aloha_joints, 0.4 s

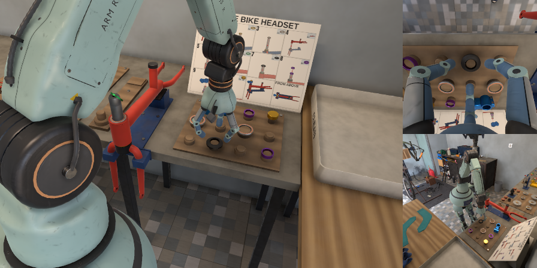R joints 14 28 118 4 27 -85, 405 -106 66, 1 0 -100, 37 93 0, 63, tips 0 -39 146, 34 20 146, -34 20 146. Torso joints 285. Base. Camera -195 -296 598, 70 28 -66, 40 -92 4
[0.243, 0.490, 2.054, 0.067, 0.466, -1.490, 0.44, 0.000, -0.039, 0.146, 0.034, 0.020, 0.146, -0.034, 0.020, 0.146, 0.285, 0.000, 0.000, 0.000]

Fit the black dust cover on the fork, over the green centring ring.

[0.239, 0.501, 2.057, 0.064, 0.448, -1.483, 0.44, 0.000, -0.039, 0.146, 0.034, 0.020, 0.146, -0.033, 0.020, 0.146, 0.285, 0.000, 0.000, 0.000]
